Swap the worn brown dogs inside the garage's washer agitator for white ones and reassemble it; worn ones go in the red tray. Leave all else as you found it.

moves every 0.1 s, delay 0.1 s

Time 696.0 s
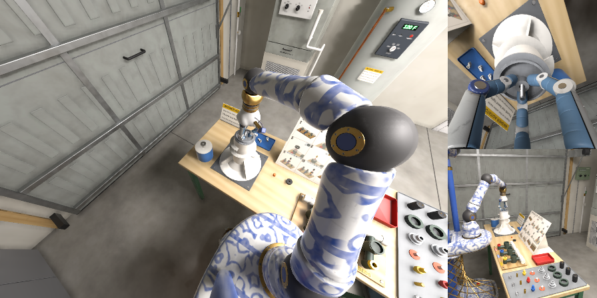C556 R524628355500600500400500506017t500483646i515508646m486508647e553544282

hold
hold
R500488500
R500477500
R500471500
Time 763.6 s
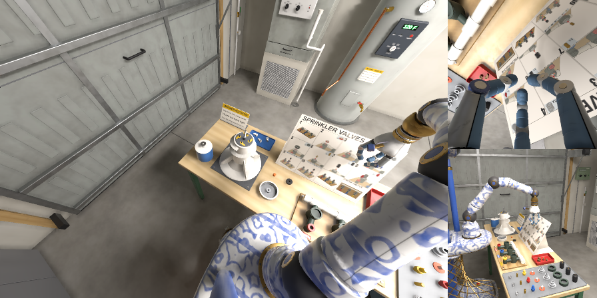C556 R641628329500600500529500596018t500483647i515509646m485508646e585547272

R459476535
R460476535
R461477534
R466480529
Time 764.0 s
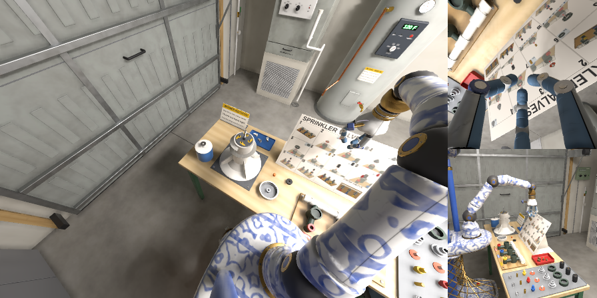C556 R624618343500600500529500596018t500483647i515509646m485508646e578547277

R474484522
R485491513
hold
hold
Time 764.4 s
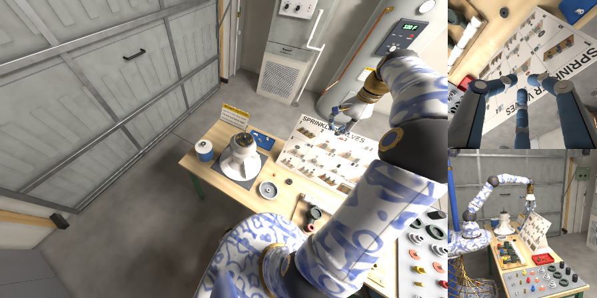C556 R614613351500600500529500596018t500483647i515509646m485508646e576547279

hold
hold
hold
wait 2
B500502500
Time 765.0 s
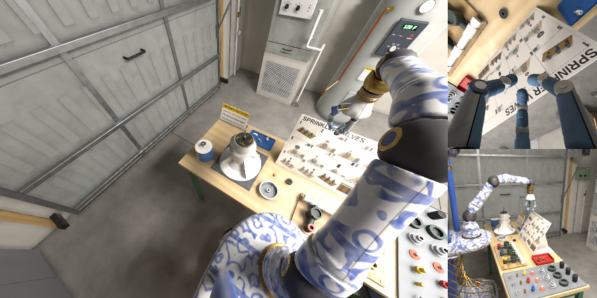C556 R614613351500600500529500596018t500483647i515509646m485508646e576547279

B500507500
R500500500 B500515500
B499524500
B499532500
